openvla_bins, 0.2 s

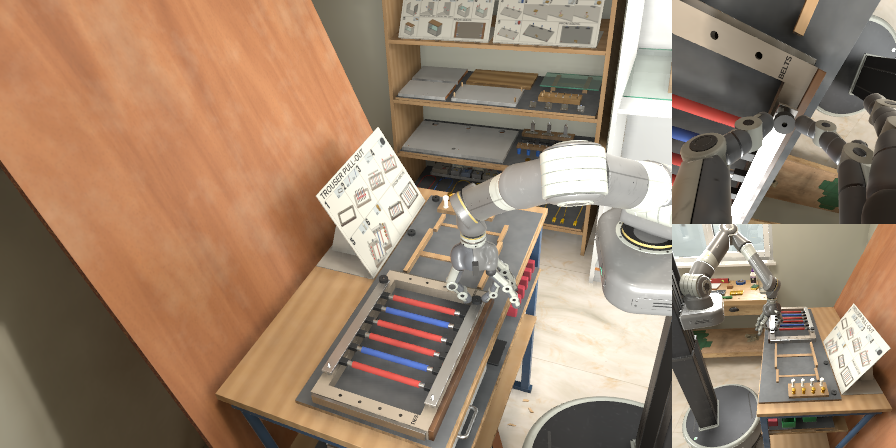R 356 181 1603, 17 80 57, 98 -7 -18, 23, tips 0 -24 176, 30 95 176, 0 23 178, -30 95 176. Base. Camera 2060, -12 -81 -58

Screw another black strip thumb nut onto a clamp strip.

128 128 128 128 128 128 50 128 126 128 128 128 128 128 130 128 128 128 128 128 128 128
